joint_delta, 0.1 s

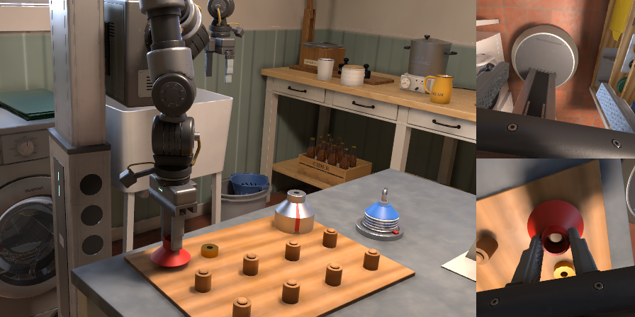R joints 45 136 -133 117 -10 5 58, -118 -610 61, 0 0 -100, -3 100 0, 31. L joints 121 -3 -89 124 -71 25 -139, 316 -17 263, 0 0 -100, 0 -100 0, 110. Torso joints 716. Base. Camera -537 -1473 536, 52 80 -30, 85 -53 6

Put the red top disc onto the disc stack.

R495503504503499502500493 L500501500501500500500500 B500500500
